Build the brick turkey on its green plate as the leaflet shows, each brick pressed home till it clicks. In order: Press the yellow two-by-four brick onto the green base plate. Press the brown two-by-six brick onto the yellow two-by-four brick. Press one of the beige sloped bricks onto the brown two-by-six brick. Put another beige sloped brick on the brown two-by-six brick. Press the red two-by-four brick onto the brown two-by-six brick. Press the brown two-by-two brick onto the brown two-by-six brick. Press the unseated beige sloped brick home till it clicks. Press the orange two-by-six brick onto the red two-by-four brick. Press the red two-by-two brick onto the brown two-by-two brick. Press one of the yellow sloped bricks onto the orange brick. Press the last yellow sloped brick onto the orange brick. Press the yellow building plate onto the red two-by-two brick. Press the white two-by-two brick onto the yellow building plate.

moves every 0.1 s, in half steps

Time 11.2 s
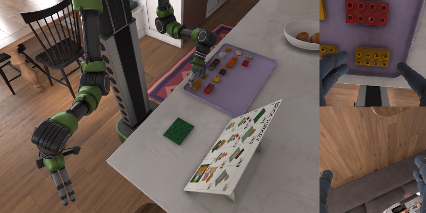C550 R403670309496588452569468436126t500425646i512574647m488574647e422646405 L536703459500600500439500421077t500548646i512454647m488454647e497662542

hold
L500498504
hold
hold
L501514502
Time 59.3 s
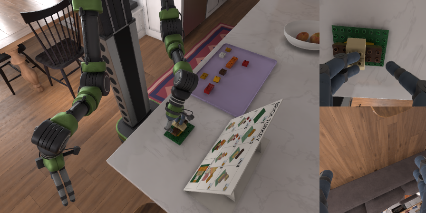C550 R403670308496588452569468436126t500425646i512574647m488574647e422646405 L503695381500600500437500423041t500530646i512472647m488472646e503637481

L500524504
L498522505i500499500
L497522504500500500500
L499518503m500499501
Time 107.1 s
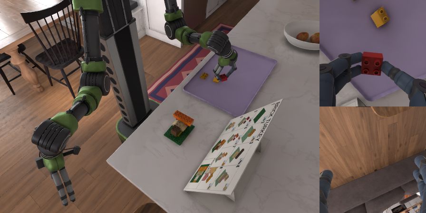C550 R403670308496588452569468436126t500425646i512574647m488574647e422646405 L567688448500600500597499523026t500520644i512477646m488477646e510657517

L407478405498536501500
L409480404498538501500
L406480403498538501500
L408480402498538501500
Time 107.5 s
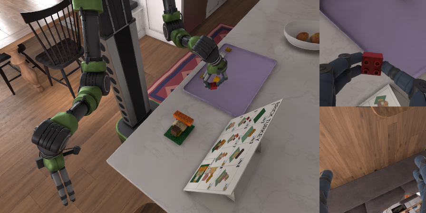C550 R403670309496588452569468436126t500425646i512574647m488574647e422646405 L551685431500600500600500501026t500520644i512477646m488477646e507655510

L406478403498538501500
L409480404498538501500
L407482405498538501500
L407484405500536500500
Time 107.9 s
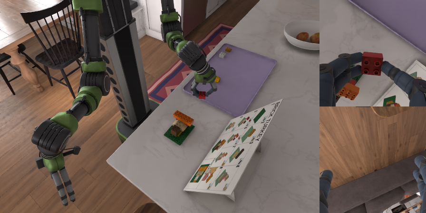C550 R403670308496588452569468436126t500425646i512574647m488574647e422646405 L535682414500600500598500478026t500520644i512477646m488477646e504651501

L406486403500536500500
L406488403498536501500
L406492403498538501500
L406498403498538501500
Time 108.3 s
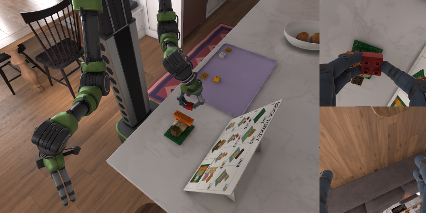C550 R403670308496588452569468436126t500425646i512574647m488574647e422646405 L518681396500600500591500458026t500520644i512477646m488477646e499645490

L409504404498538501500
L417512416498534501500
L430522431498528501500
L455530456498520501500
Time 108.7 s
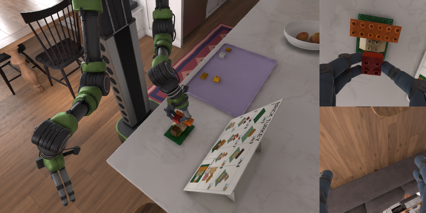C550 R403670308496588452569468436126t500425646i512574647m488574647e423646405 L505683382500600501581500441026t500520644i512477646m488477646e493636479

L478534480498512501500
L494524497t500481493
L499512503
hold
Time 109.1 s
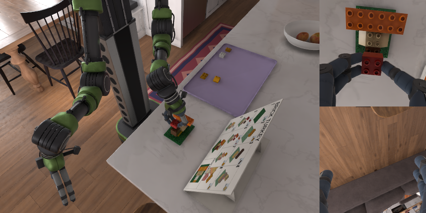C550 R403670309496588452569468436126t500425646i512574647m488574647e423646405 L503687380500600500578500438026t500520644i512478646m488478646e492635478

hold
hold
L501514502502500504500
L501528502505500504500
L501534502
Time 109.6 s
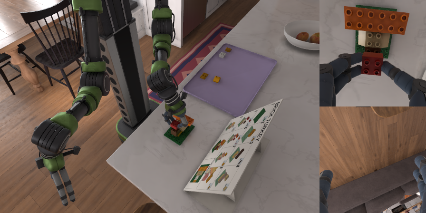C550 R403670309496588452569468436126t500425646i512574647m488574647e422646405 L503689380499600501578502438026t500520644i512478646m488478646e493634477

L501526502
L500514504
L500504504498500501500
hold
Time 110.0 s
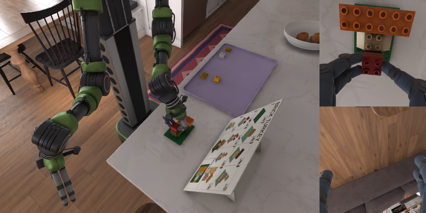C550 R403670308496588452569468436126t500425646i512574647m488574647e422646405 L503693380498600502578503438026t500520644i512478646m488478646e493633476

hold
hold
hold
L499500503
L499504503
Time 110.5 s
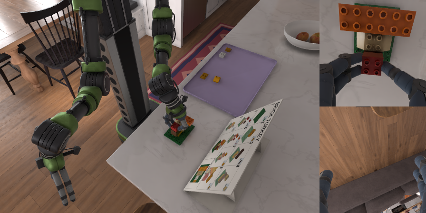C550 R403670308496588452569468436126t500425646i512574647m488574647e422646405 L503693380498600502578503438026t500520644i512478646m488478646e493634477

L500510504
L500516504
L500520504501500502500
L500524504
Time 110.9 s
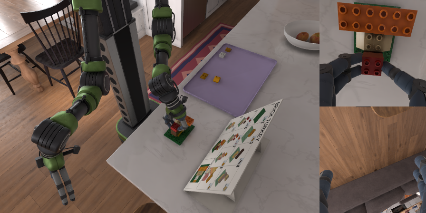C550 R403670309496588452569468436126t500425646i512574647m488574647e423646405 L503694380497600501578503438025t500520644i512478646m488478646e493633476

hold
Lt500479491i500518494m500518494
L500514504
L501506506
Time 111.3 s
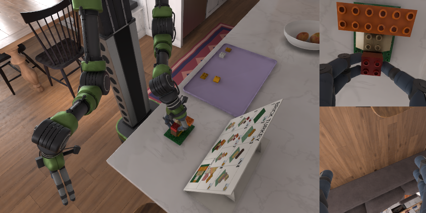C550 R403670309496588452569468436126t500425646i512574647m488574647e423645405 L503694379497600502578504438025t500520643i512477646m488477646e493632476

hold
hold
L498506505
hold
hold
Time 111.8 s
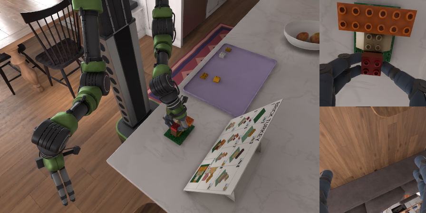C550 R403670309496588452569468436126t500425646i512574647m488574647e423646405 L503694379497600502578504438025t500520643i512477646m488477646e493633476

L500498504
L500492504
L500492504498500501500
L500492504498500501500
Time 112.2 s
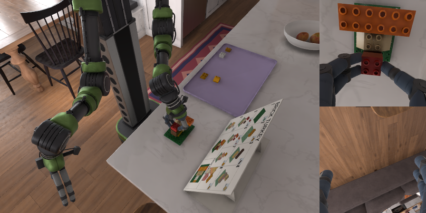C550 R403670308496588452569468436126t500425646i512574647m488574647e422646405 L503693379497600502578504438026t500520643i512477646m488477646e493633476

hold
L500496504
hold
hold
hold
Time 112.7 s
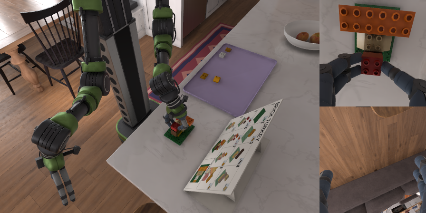C550 R403670309496588452569468436126t500425646i512574647m488574647e422646405 L503693380496600502578504438026t500520643i512477646m488477646e494634477

L499500503
L499502503
L499504503502500499500
L499504503
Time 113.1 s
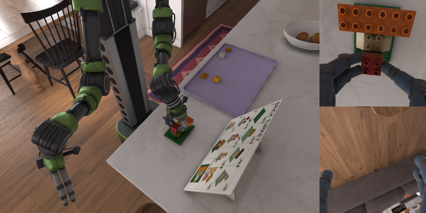C550 R403670309496588452569468436126t500425646i512574647m488574647e423646405 L503694379497600502578504438026t500520643i512477646m488477646e494633476

L499510503
L500516504
L500518504
L500522504
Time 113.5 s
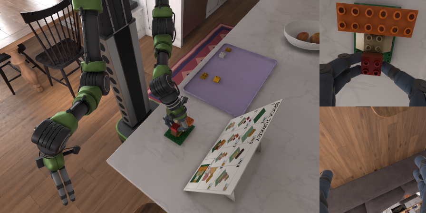C550 R403670309496588452569468436126t500425646i512574647m488574647e423646405 L503695379497600502578504438026t500520643i512477646m488477646e493633476

hold
L500514504
L500508504
L500500504
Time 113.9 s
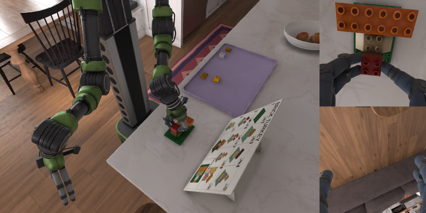C550 R403670309496588452569468436126t500425646i512574647m488574647e423646405 L503695379497600502578504438025t500519643i512477646m488477646e493632475

L500498504
hold
hold
hold
Lt500490497i500510498m500510498
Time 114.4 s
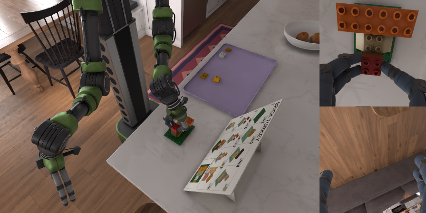C550 R403670308496588452569468436126t500425646i512574647m488574647e422646405 L503695379497600503578504438026t500520643i512477646m488477646e493633476

L500496504t500499500i500500501m500500501
L500490504t500501500i500499500m500499500
L500482504t500502500i500498500m500498500
L500466504t500503499i500497499m500497499
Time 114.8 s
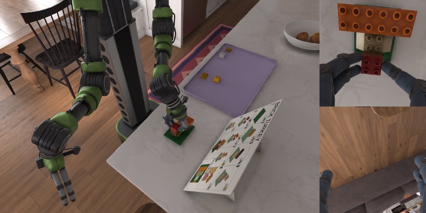C550 R403670308496588452569468436126t500425646i512574647m488574647e422646405 L503693380497600503578504438031t500522644i512475647m488475647e493633476

L503452505t500507500i500494499m500494499
L512444521t500508501i500495500m500495500
L527444540504500498500
L546456571504500495500t500504501
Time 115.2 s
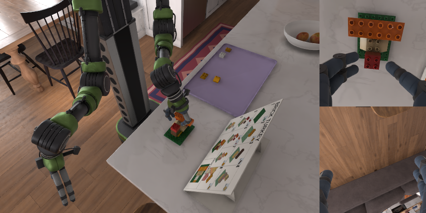C550 R403670308496588452569468436126t500425646i512574647m488574647e422646405 L506684383497600503578504438043t500530645i512470646m488470646e494635478

L564470595506500494500
L575488612508500493500
L581496618508500493500
L581504618507500492500
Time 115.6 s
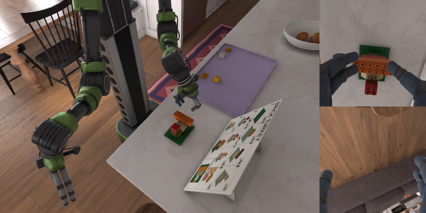C550 R403670309496588452569468436126t500425646i512574647m488574647e422646405 L519682401501600507578503438045t500531645i512470646m488470646e498646491

L580510616507500492500
L580516616507500492500
L580518616508500493500
L578522617508500493500
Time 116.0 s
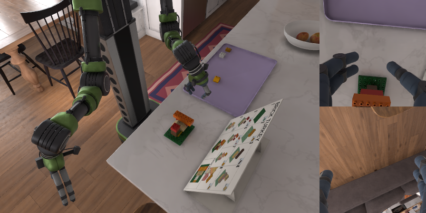C550 R403670309496588452569468436126t500425646i512574647m488574647e422646405 L533685421505599510578502438045t500531645i512470646m488470646e501654506

L577524615508500493500
L577528615507502492500
L579528614507502492500
L577528615507500492500
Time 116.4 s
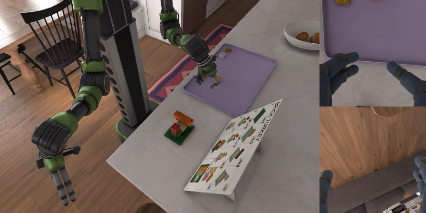C550 R403670309496588452569468436126t500425646i512574647m488574647e422646405 L546689440509599514578501438045t500531645i512470646m488470646e502659521

L579528614507500492500
L576532613507500492500
L575534612507500492500
L566540599508500493500
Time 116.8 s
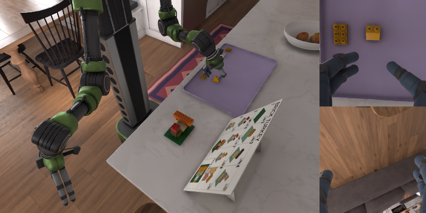C550 R403670309496588452569468436126t500425646i512574647m488574647e422646405 L558694457513598517578501438045t500531645i512470646m488470646e500662534

L554544582506500494500
L536546553
L519540531503500496500
L508528514
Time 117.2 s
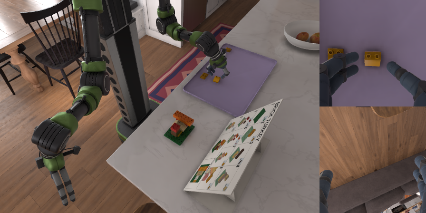C550 R403670309496588452569468436126t500425646i512574647m488574647e422646405 L566702468515597520578501438045t500531645i512470646m488470646e498662540

hold
hold
hold
hold
L499518503500496500500
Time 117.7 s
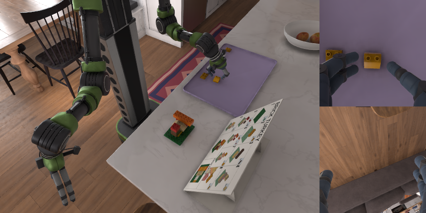C550 R403670309496588452569468436126t500425646i512574647m488574647e422646405 L566704468516597521578500438045t500531645i512470646m488470646e498662540

L499534503500490500500
L501540502
L501532502
hold
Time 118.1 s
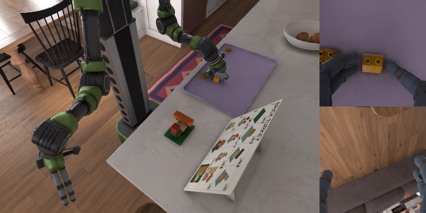C550 R403670308496588452569468436126t500425646i512574647m488574647e422646405 L566710468515596522581501441045t500531645i512470646m488470646e498662540

L499508503
hold
hold
Lm500499500
Lt500497500i500504500m500503500
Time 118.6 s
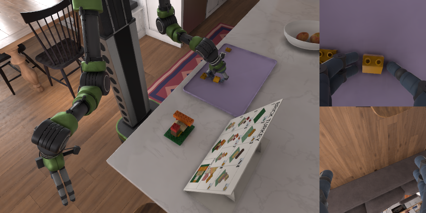C550 R403670309496588452569468436126t500425646i512574647m488574647e422646405 L566710468515597521581501441045t500531645i512470646m488470646e498662540

Lt500489500i500512500m500511500
Lm500511501
Lt500494500i500505500m500510500
Lt500501500m500504500
